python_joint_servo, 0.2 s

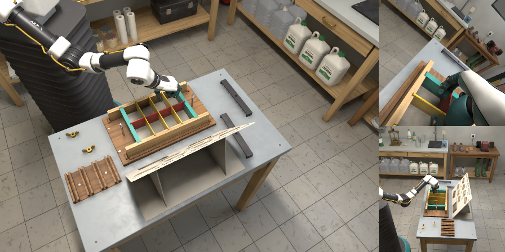R joints 42 1 75 26 -87 -41, 622 -168 105, 3 -1 -100, 71 71 2, 39, tips 14 20 124, 23 74 126, 7 74 125, -10 40 66, -21 39 59. Torso joints 391. Base. Camera 877 -853 970, -12 55 -83, 96 27 4
arm.servo_j([0.738, 0.025, 1.310, 0.458, -1.521, -0.707])
arm.gripper.move(0.039)
arm.move_thumb(0.014, 0.020, 0.124)
arm.move_index(0.023, 0.074, 0.126)
arm.move_middle(0.007, 0.074, 0.125)
arm.move_ring(-0.010, 0.040, 0.066)
arm.move_little(-0.021, 0.039, 0.059)
torso.move(0.391)
base.move(0.000, 0.000, 0.000)

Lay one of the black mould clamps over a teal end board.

arm.servo_j([0.731, -0.010, 1.383, 0.426, -1.599, -0.662])
arm.move_thumb(0.015, 0.019, 0.124)
arm.move_index(0.023, 0.075, 0.125)
